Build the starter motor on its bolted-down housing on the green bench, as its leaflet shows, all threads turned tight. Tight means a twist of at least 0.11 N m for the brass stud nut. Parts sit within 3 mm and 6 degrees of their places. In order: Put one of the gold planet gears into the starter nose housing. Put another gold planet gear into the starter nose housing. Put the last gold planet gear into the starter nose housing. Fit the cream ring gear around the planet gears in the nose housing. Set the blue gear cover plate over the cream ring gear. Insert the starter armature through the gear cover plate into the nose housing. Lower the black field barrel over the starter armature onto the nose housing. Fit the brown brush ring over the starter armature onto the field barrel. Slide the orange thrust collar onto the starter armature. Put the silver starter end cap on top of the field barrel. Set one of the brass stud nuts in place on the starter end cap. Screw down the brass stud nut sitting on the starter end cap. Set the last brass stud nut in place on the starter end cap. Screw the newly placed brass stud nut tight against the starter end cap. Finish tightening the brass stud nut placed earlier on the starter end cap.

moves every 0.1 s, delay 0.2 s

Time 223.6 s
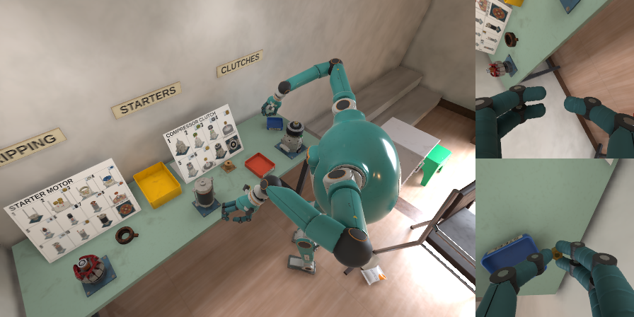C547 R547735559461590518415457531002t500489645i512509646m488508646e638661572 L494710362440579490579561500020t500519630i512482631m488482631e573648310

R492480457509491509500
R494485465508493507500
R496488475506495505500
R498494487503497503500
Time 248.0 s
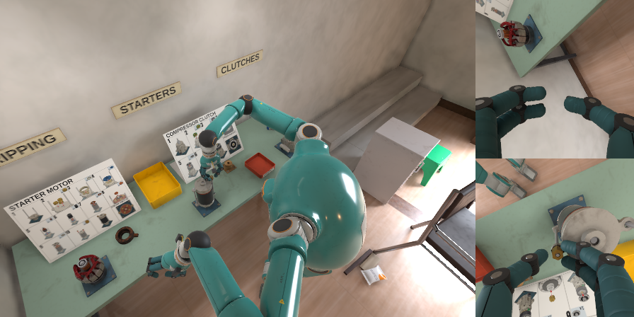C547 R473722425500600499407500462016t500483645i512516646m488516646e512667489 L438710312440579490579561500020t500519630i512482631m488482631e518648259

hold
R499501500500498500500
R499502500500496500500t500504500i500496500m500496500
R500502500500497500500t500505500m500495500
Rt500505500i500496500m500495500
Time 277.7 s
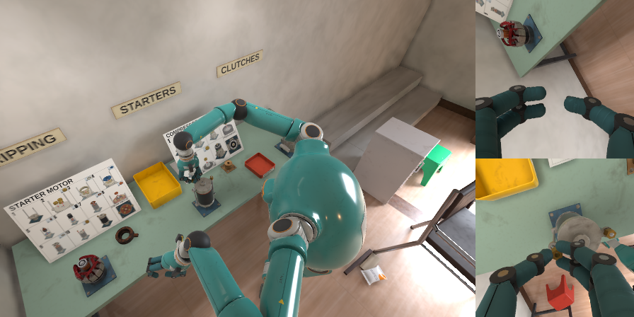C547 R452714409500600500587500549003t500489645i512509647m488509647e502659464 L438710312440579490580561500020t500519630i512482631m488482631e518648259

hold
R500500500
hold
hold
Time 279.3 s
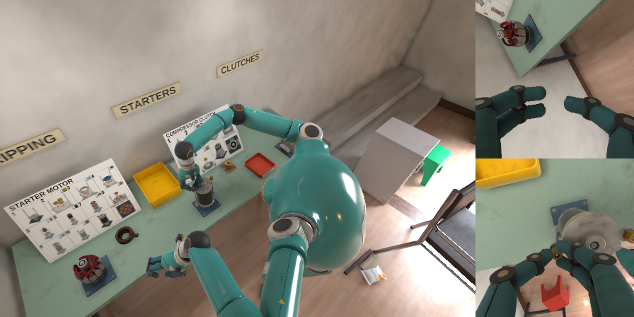C547 R452722409500600499586500551002t500489645i512509647m488508646e502663465 L438710312440579490579561500020t500519630i512482631m488482631e518648259

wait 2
R500502500500522500500t500510496i500491496m500492497
R500502501501545500500t500512495i500490495m500491496
R500501501501553500500m500490496
R500501501500554500500
R500501501500554500500
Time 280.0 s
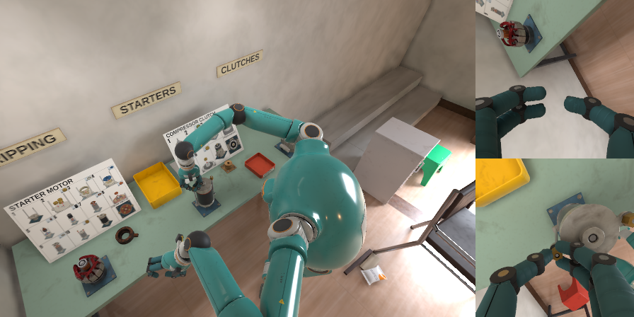C547 R452722409500600499599500511001t500490645i512508646m488508646e502661465 L438710312440579490580561500020t500519630i512482631m488482631e518648259

R501501501500553500500e502492500
R501501501500553500500
R501501501500554500500
R501501500500554500500
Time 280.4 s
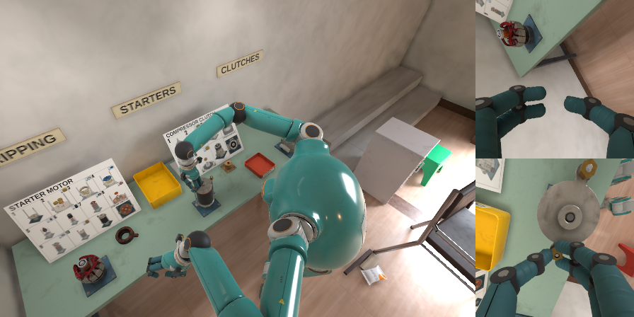C547 R452723409500600499576500435001t500490645i512508646m488508646e502658465 L438710312440579490579561500020t500519630i512482631m488482631e518648259

R501501500500553500500
R501501500500553500500
R501501500500550500500
R501501499500531500500
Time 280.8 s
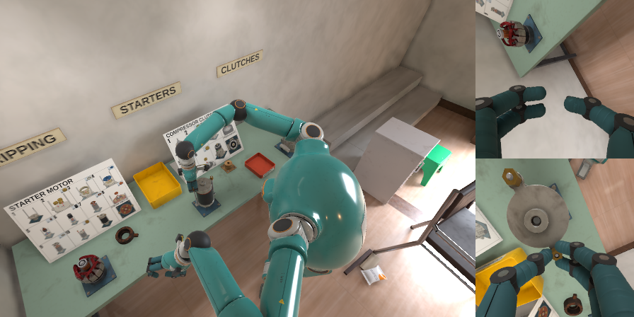C547 R453723410500600499506499400001t500490645i512508646m488508646e503656464 L438710312440579490579561500020t500519630i512482631m488482631e518648259

hold
R500501499499502500500
hold
hold
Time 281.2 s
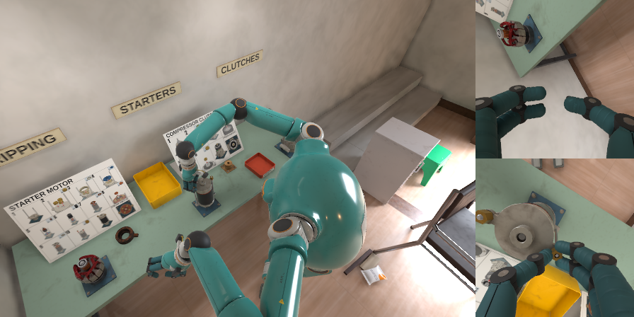C547 R453723410500600500469500405001t500489645i512508646m488508646e503655464 L438710312440579490579561500020t500519630i512482631m488482631e518648259

Rt500509496i500493498m500494498
Rt500503499i500498499m500498499
Rt500499500i500501500m500501500
Rt500498500i500502500m500502500
R500500500t500497500i500503500m500503500
R500500500t500496500i500505500m500504500
Rt500496500i500506500m500507500
Ri500505500m500507500
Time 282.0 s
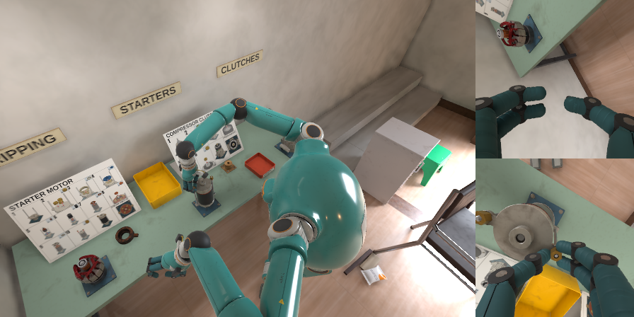C547 R453723410500600499468499405008t500486646i512511646m488510646e503655465 L438710312440579490580561500020t500519630i512482631m488482631e518648259

Ri500502500m500504500
Rm500501500
hold
hold
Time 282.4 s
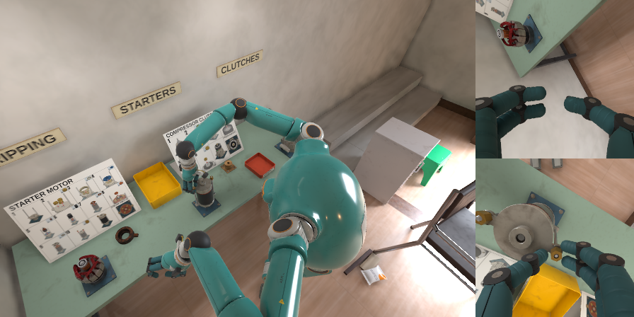C547 R453723410500600499468499405016t500483646i512516646m488517646e503655464 L438710312440579490579561500020t500519630i512482631m488482631e518648259

R500500500500498500500
R500499500500492500500
R500498500500483500500i500500501
R499498500500467500500
R498500501500453500500
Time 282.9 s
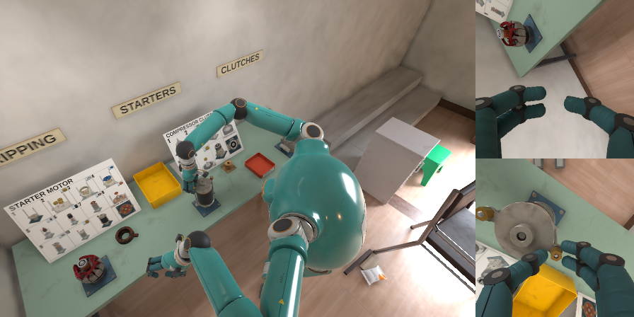C547 R453722409500600499481499402016t500483646i512516646m488516646e503655465 L438710312440579490579561500020t500519630i512482631m488482631e518648259

R499500500500447500500
R499500500500446500500
R499500499500445500500
R499501499500445500500
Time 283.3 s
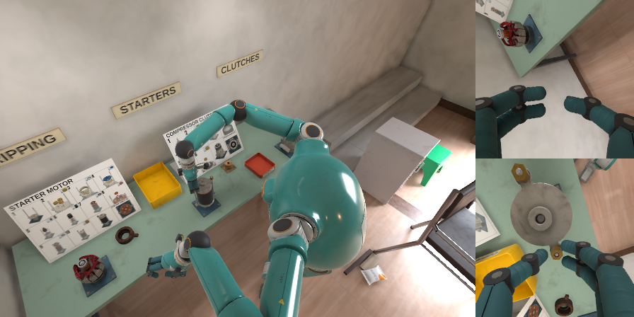C547 R452722410500600499554499416016t500483646i512516647m488516646e502658465 L438710312440579490579561500020t500519630i512482631m488482631e518648259

R499501498500446500500
R500500498500446500500
R500500498500445501500
R500500499500445500500
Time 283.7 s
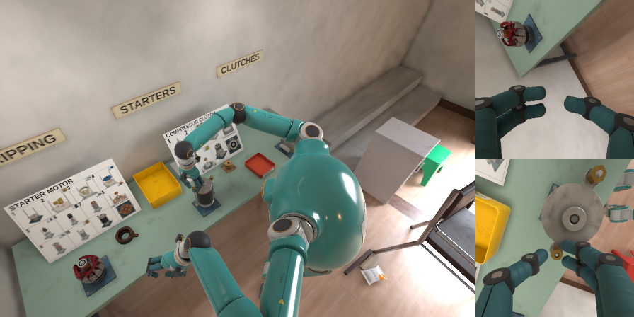C547 R452722409501600499598499483016t500483646i512516647m488516646e502661465 L438710312440579490580561500020t500519630i512482631m488482631e518648259

R501500499500445500500
R501500499500446500500
R501500499500446500500
R501500499500446500500
